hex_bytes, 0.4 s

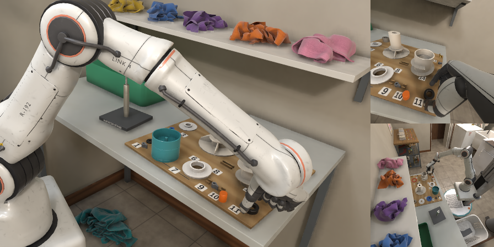R 224 533 649, -23 93 30, 75 -2 66, 28, tips 21 32 176, 26 101 178, 4 61 105, -14 57 94, -30 55 84. Base. Camera 572, 4 44 90, 100 -8 0

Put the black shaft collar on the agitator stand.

7D87FC86D800800800CBE80080080080D8018047F4802806800800800800800800800800800
